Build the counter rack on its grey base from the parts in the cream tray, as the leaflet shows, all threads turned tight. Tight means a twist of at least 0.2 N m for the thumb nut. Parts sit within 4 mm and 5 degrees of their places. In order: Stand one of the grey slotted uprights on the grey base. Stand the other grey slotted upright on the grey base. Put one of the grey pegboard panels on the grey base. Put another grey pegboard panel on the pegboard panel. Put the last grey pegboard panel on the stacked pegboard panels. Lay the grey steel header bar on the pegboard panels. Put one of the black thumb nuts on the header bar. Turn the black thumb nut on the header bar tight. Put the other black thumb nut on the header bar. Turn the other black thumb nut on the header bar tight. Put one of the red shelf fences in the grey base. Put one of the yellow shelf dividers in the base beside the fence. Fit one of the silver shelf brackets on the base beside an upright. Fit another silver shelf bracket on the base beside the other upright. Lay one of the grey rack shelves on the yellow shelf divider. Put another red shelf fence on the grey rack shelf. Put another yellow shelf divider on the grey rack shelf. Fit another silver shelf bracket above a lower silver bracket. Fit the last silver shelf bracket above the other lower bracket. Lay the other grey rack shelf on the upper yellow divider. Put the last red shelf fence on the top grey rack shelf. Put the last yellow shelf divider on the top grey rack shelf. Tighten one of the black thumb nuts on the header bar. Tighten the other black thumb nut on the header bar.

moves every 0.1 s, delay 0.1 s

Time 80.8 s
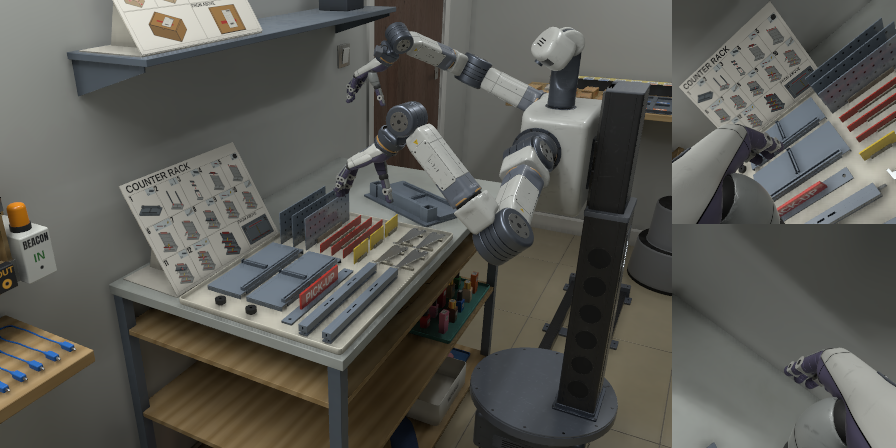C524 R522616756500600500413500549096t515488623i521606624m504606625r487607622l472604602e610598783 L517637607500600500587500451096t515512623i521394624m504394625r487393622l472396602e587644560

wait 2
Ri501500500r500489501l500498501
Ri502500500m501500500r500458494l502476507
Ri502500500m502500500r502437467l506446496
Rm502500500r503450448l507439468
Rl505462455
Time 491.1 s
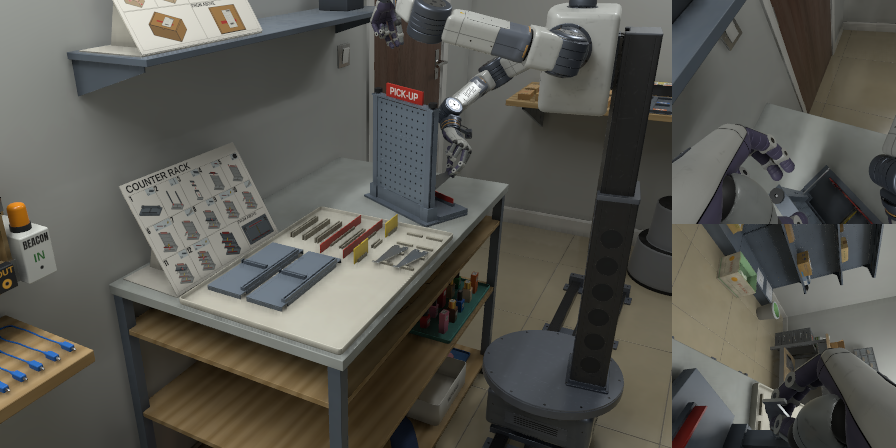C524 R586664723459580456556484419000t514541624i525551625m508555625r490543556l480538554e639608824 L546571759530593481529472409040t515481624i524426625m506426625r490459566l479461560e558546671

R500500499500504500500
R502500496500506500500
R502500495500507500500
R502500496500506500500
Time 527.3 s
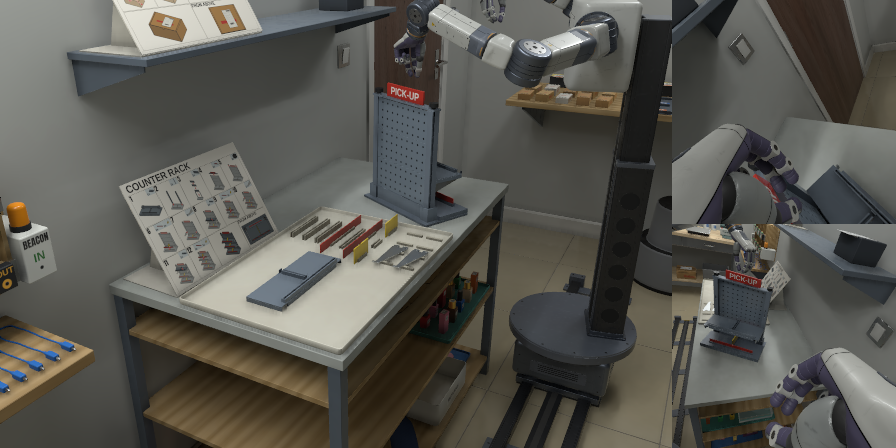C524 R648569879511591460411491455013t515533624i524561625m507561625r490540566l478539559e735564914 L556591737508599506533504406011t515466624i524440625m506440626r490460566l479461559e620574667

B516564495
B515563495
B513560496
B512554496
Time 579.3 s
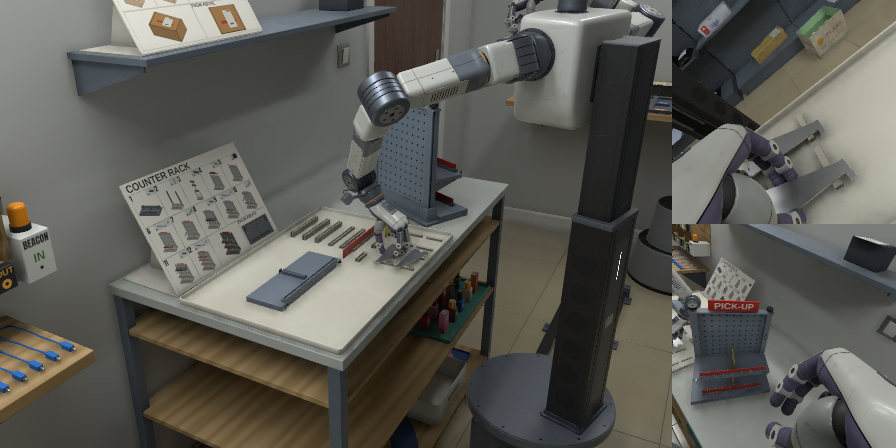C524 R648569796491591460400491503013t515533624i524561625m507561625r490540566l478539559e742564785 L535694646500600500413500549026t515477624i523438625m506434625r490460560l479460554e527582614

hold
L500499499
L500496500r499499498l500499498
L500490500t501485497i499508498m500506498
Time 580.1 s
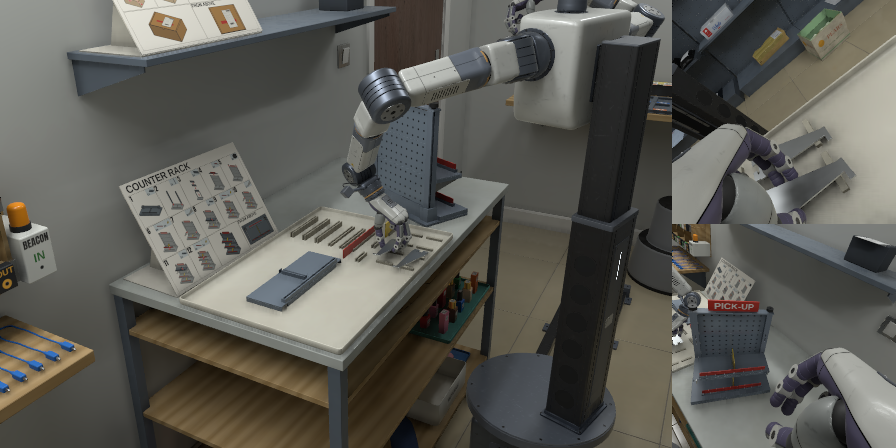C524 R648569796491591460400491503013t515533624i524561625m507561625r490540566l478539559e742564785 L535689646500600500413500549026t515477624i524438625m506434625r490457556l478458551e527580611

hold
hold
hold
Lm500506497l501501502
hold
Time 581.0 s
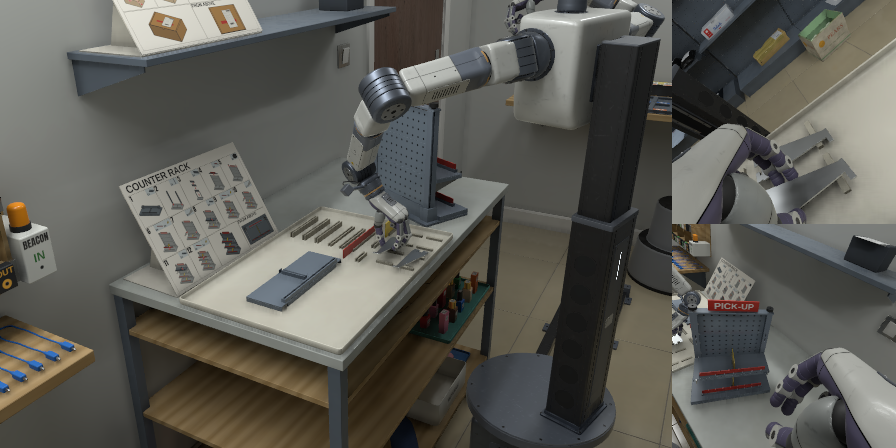C524 R648569796491591460400491503013t515533624i524561625m507561625r490540566l478539559e742564785 L535688646500600500413500549026t515477624i524438625m506434625r490457556l479459552e527579610

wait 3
R498497500501499500500t500498500i500502500m499502500 L500496502500499501500
R496494499503498500500 L500491505500497501500
R492488497506496499500m500502500 L501482511500494502500
R487482495508493498500 L501473517501491504500
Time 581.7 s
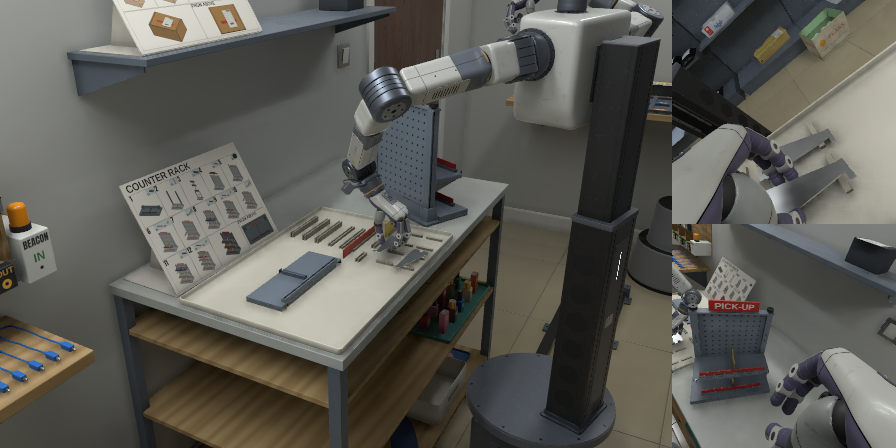C524 R648568796491592461400491502015t515532624i524562625m506562625r490540566l478539559e741564785 L535686647499600500412499548026t515477624i524438625m506434625r490457556l479460553e528579610

R483478493511490498500 L500464522501488506500
R480476491513488498500 L499458525501485506500
R479478488515487498500 L498454528501483506500
R479481486515487499500 L498454528502483506500
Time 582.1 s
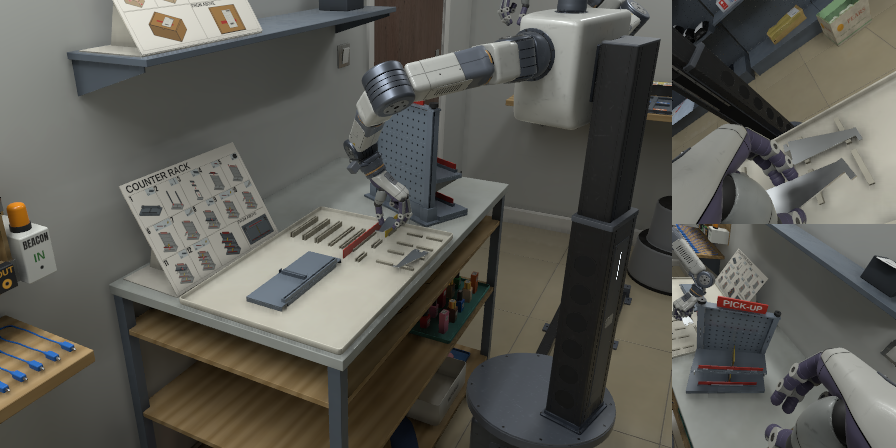C524 R642560794498596474401494489017t515531624i524563625m507563625r490540566l478539559e731561793 L535673655492600500406493534026t515477624i524438625m506434625r490457556l479460553e529574605

R480486485515487499500 L497455528502483506500
R481489484515486499500 L496456528501482506500
R481493484515486499500 L495458528501482506500e499488499
R481497484515486499500 L494459528502483506500
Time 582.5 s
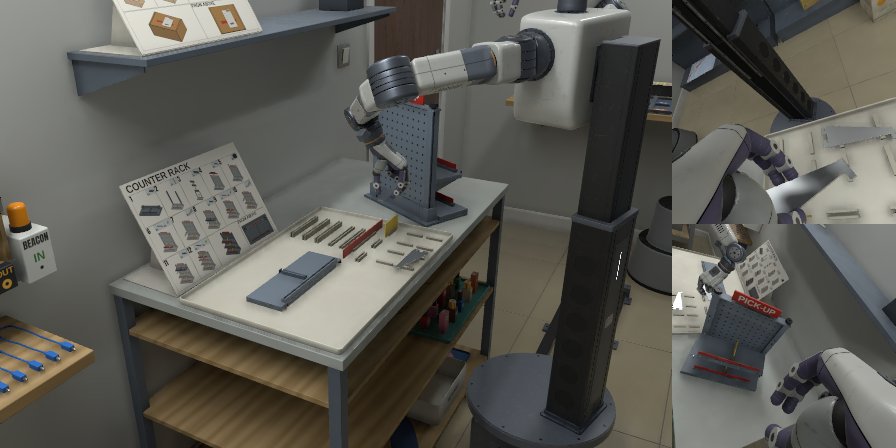C524 R634554789502600494405500470017t515531624i524563625m507563625r490540566l478539559e719556800 L533655666484599500402484511026t515477624i524438625m506434625r490457556l479460553e531570601

R482500483515486500500e477488506 L494460528502483506500
R483502482514485500500e481490505 L494461528502483505500
R483504482514485501500 L494463528502482505500
R483506482514486501500 L494464528501482505500
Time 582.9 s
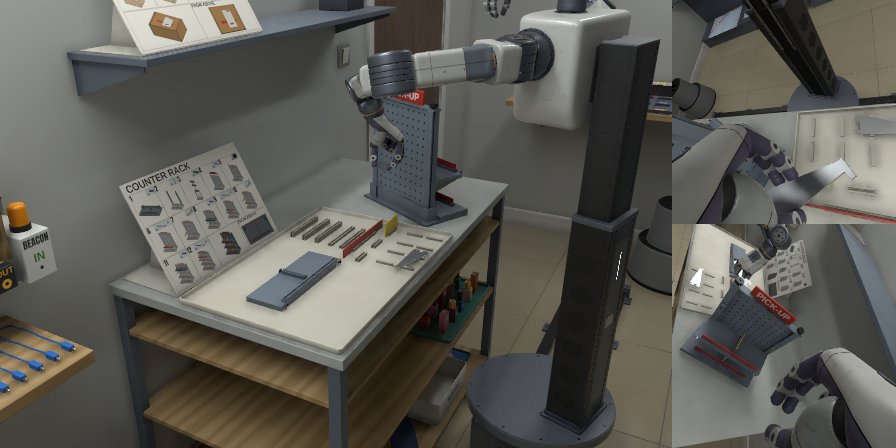C524 R627554783502599515412509453017t515531624i524563625m507563625r490540566l478539559e709552802 L531639677476597497404476487026t515477624i524438625m506434625r490457556l479460553e530566602

R483508482514486501500 L494466529501483505500
R483510482514485501500 L495466529502483505500
R483512483514485501500 L495468529502483505500
R483512484514486501500 L496469529502482505500
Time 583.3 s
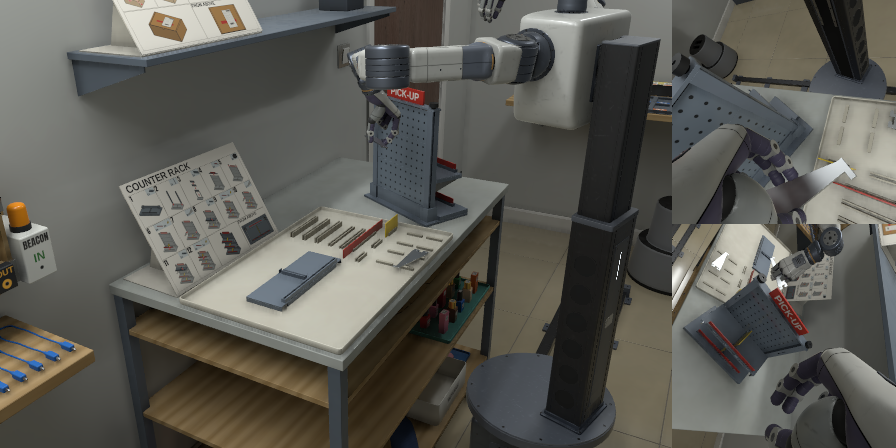C524 R620556776496594534423519439017t515531624i524563625m507563625r490540566l478539559e700550804 L528625688471595493411471464026t515477624i524438625m506434625r490457556l479460553e528562607

R483513484514486501500 L497470531501482505500
R482514484514485502500 L498471531501483504500e493484523
R482515485514485502500 L498473532501483504500
R482515486514486502500e480496500 L499474532501483504500
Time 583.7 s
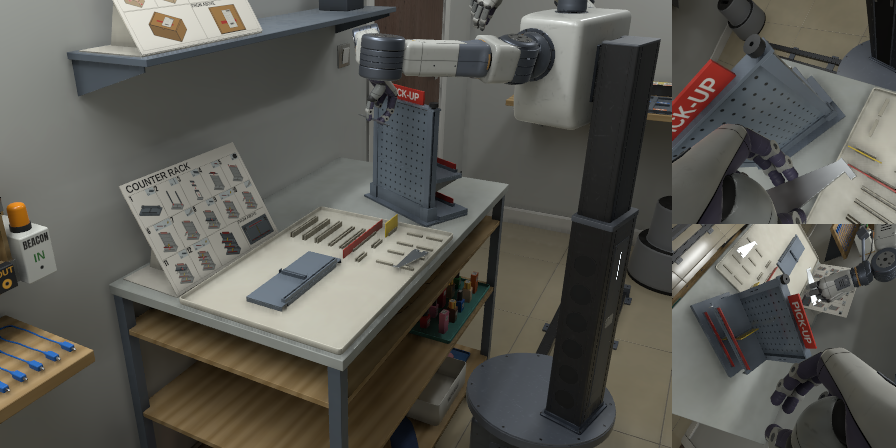C524 R611562770485584552437532429017t515531624i524563625m507563625r490540566l478539559e690548805 L527612701467594486426466442026t515477624i524438625m506434625r490457556l479460553e525556617

R481515486514486502500 L500475533501483504500
R481515487514485503500 L501476533502483504500
R480515488514485503500 L503477534502483505500
R479515489514486503500 L504478535501483504500
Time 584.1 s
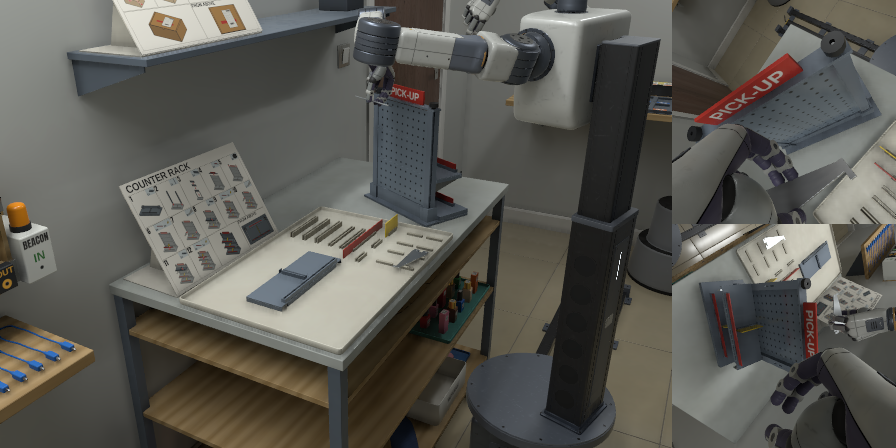C524 R604566766473574562449543426017t515531624i524563625m507563625r490540566l478539559e683548805 L527603712466592481442464427026t515477624i524438625m506434625r490457556l479460553e523551625

R478514490515486503500 L505479536500483504500
R478514492515486503500 L506480536501483504500e503478538
R478513493514486503500 L508481537501483504500
R477513494514486503500 L509482538501483504500
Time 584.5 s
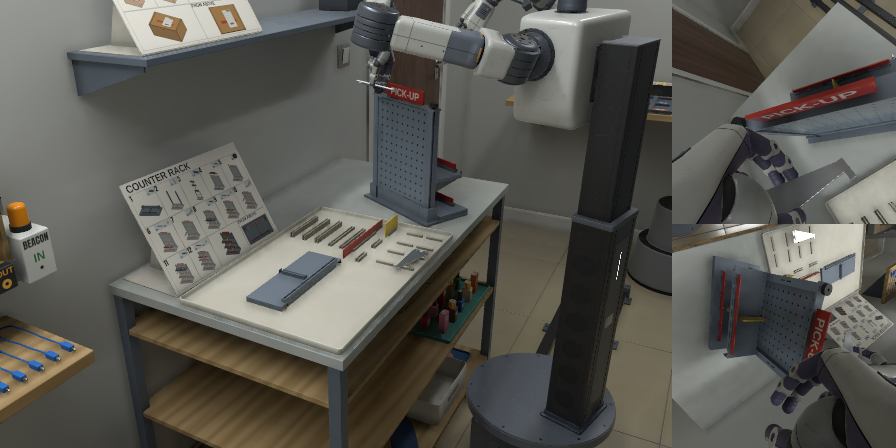C524 R595572762458559569461557427017t515531624i524563625m507563625r490540566l478539559e674548805 L529595726467590474462461416026t515477624i524438625m506434625r490457556l479460553e523544639

R476511494514486504500 L511483539501483504500
R475511496515486504500 L512484540501483504500
R474510497515486504500 L514485541500483503500
R473509498515486503500 L515486542500483503500e519482547
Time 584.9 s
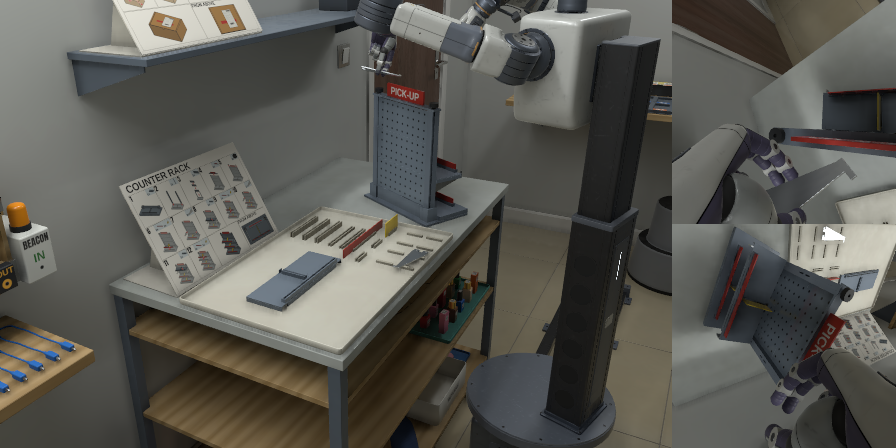C524 R585576760443544569472569433017t515531624i524563625m507563625r490540566l478539559e667550804 L533588741469589467485461409026t515477624i524438625m506434625r490457556l479460553e526537655

R472507500515486504500 L517487542500483503500e523482548
R473506501514487504500 L518488541500484504500
R474505502513488504500 L518489539500486503500
R476504502512489503500 L517491535500487503500
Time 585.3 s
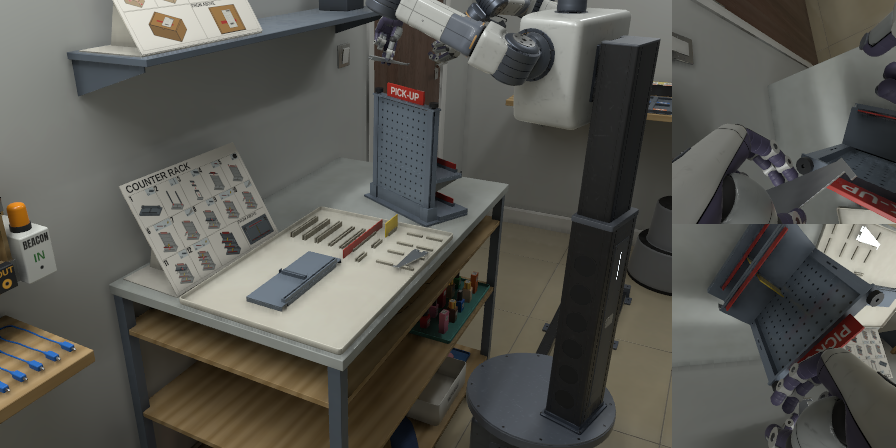C524 R574578760429527565480580444017t515531624i524563625m507563625r490540566l478539559e661552803 L539583757474588460508461408026t515477624i524438625m506434625r490457556l479460553e535531674

R480502502510491503500 L514494528500489502500
R484501501508493502500 L511496522500492502500
R490501501505496501500 L507497515500495501500
R494501501503498501500 L504498509501497501500
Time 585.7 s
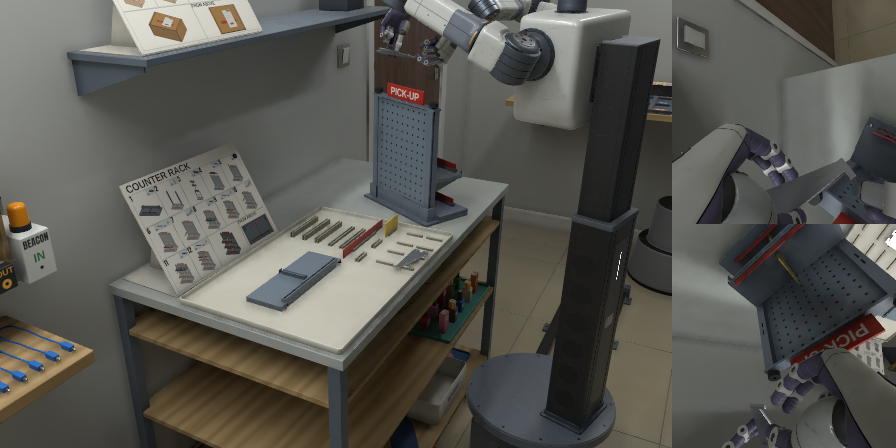C524 R564579760420514558483588455017t515531624i524563625m507563625r490540566l478539559e658554802 L546580770478587456524461411026t515477624i524438625m506434625r490457556l479460553e545529689

R497500500 L502499504
R499499500500499500500
hold
hold
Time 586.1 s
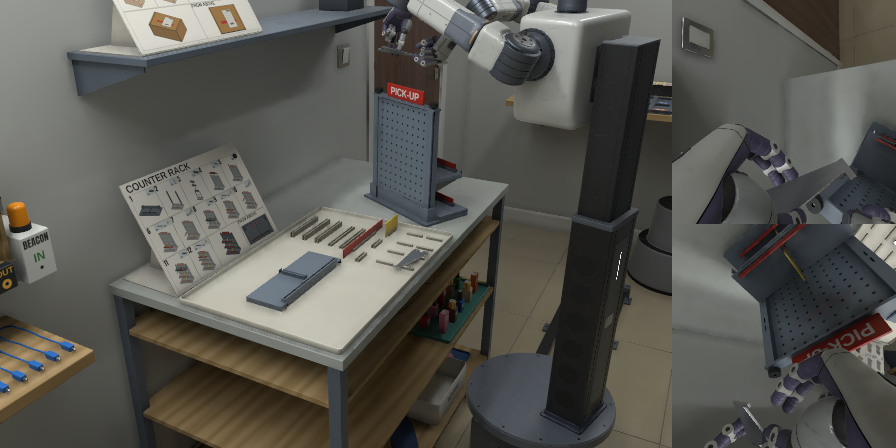C524 R563579760419513557484588456017t515531624i524563625m507563625r490540566l478539559e658554802 L546579771478587456526462411026t515477624i524438625m506434625r490457556l479460553e546529690

R500500500
R499501501
R496501503
R492502506499501500500
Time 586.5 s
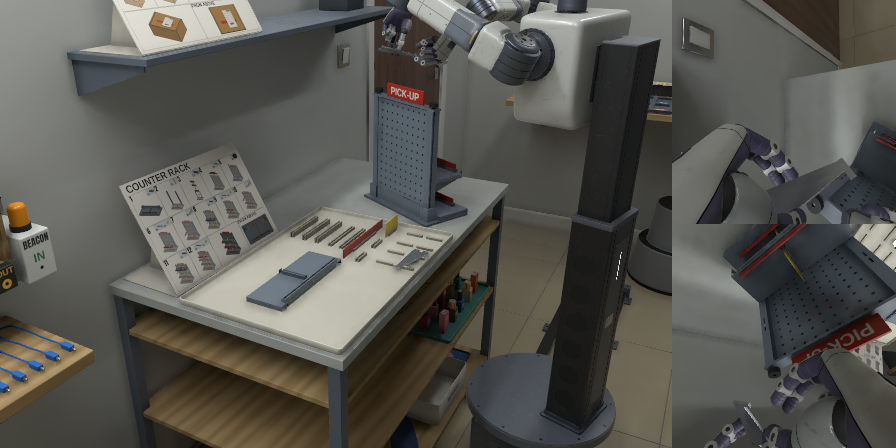C524 R563579761419513557484588456017t515531624i524563625m507563625r490540566l478539559e658554802 L546579771478587456525462411026t515477624i524438625m506434625r490457556l479460553e546529690

R487502510e498499499
R484503512
R482503513
R483504512
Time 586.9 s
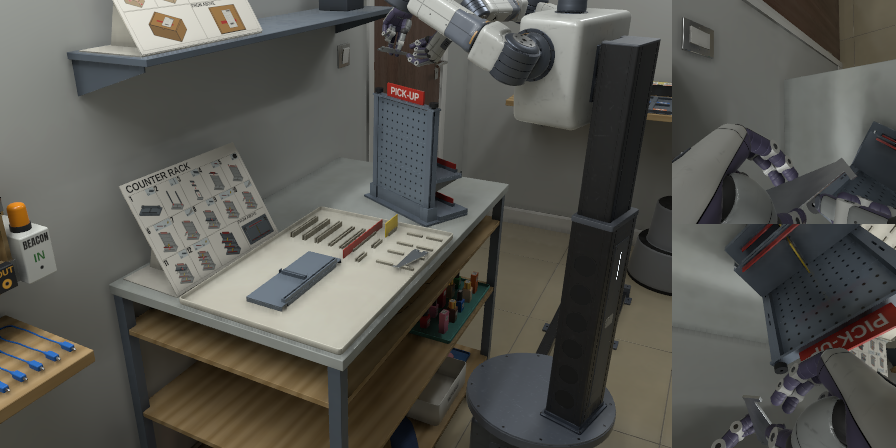C524 R558580765419514557483588455017t515531624i524563625m507563625r490540566l478539559e657554802 L546579771478587456525462411026t515477624i524438625m506434625r490457556l479460553e546529690

R484503511
R488502508
R492501505
R496500503
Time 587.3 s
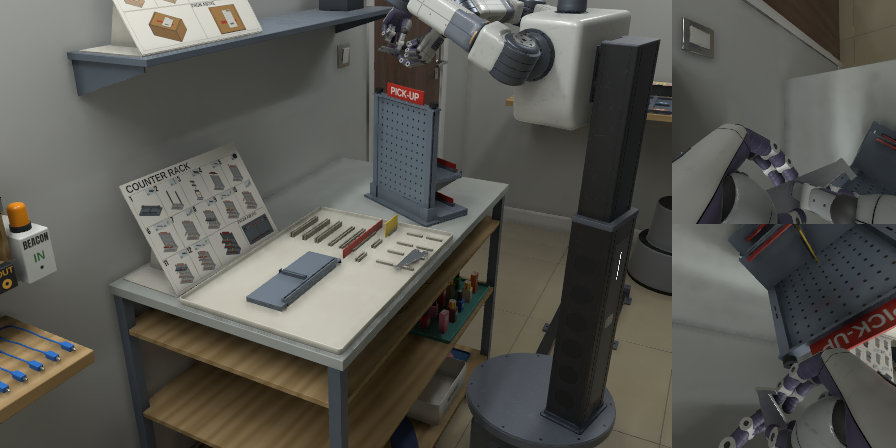C524 R552581769419514557483588455017t515531624i524563625m507563625r490540566l478539559e655555801 L546579771478587456525462411026t515477624i524438625m506434625r490457556l479460553e546529690

hold
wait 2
Rt500505500i500497500m500495500
hold
Ri500497500m500495500
